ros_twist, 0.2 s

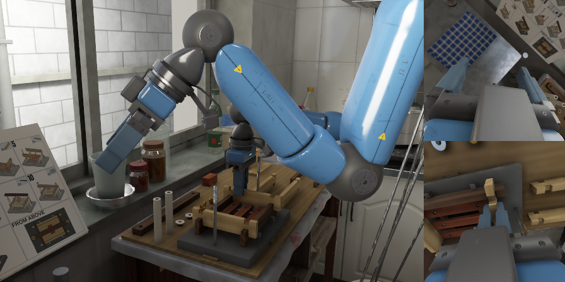R 464 -50 95, 1 0 -100, -6 -100 0, 11. L 475 465 335, 55 34 -76, 53 -85 0, 94. Base. Camera 97 915 496, 42 -88 -24, -90 -43 1

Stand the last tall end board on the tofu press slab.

right_twist: {linear: {x: 0.000, y: 0.000, z: 0.000}, angular: {x: 0.00, y: 0.00, z: 0.00}}
right_gripper: {position: 0.026}
left_twist: {linear: {x: 0.000, y: 0.000, z: 0.000}, angular: {x: 0.00, y: 0.00, z: 0.00}}
left_gripper: {position: 0.094}
cmd_vel: {linear: {x: 0.000, y: 0.000}, angular: {z: 0.00}}
